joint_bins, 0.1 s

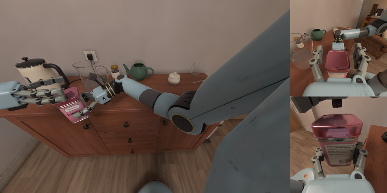R joints 17 5 70 84 -76 89, 524 -68 919, 26 94 -21, 96 -26 0, 72. L joints 41 -10 48 74 -98 87, 520 -79 1030, -26 -96 -14, -96 26 0, 88. Torso joints 534. Camera 128 -63 1221, 50 -56 -66, -75 -67 0

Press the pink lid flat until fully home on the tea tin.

128 128 128 128 128 128 153 129 128 121 128 129 122 244 128
